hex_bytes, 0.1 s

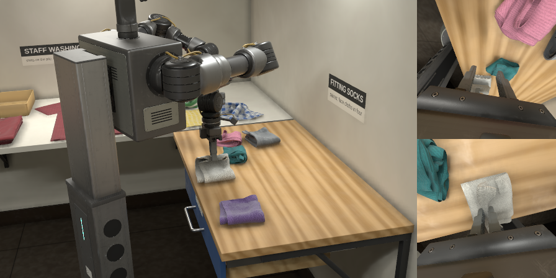R -6 737 1677, 3 99 -13, 23 -13 -96, 10. L -7 680 1899, 0 93 -37, 100 0 1, 45. Base. Camera 1608, -1 37 93, 100 3 0

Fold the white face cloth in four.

7F97BD8697C97FD801F24800800800800800800966800800800
